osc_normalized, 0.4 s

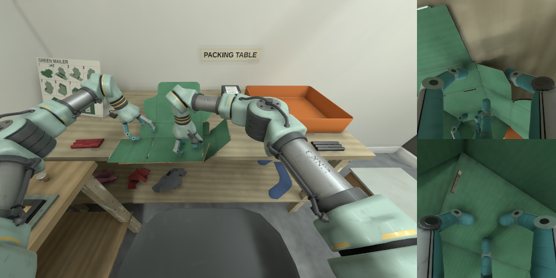R 545 98 2, 0 0 -100, -3 100 0, 47, tips 0 -31 132, 27 16 132, -27 16 132. L 626 307 34, 6 -30 -95, 94 33 -4, 74, tips 0 45 146, 39 -23 147, -39 -23 146. Base. Head 0 42. Camera 108 2 456, 74 0 -67, 0 -100 0

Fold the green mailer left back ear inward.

[0.000, 0.000, 0.000, 0.000, 0.000, 0.000, 0.31, 0.000, 0.000, 0.000, 0.000, 0.000, 0.000, 0.000, 0.000, 0.000, -0.212, -0.062, 0.223, -0.137, 0.038, -0.054, -0.04, 0.000, 0.000, 0.000, 0.000, 0.000, 0.000, 0.000, 0.000, 0.000, 0.000, 0.000, 0.000, 0.000, 0.000]
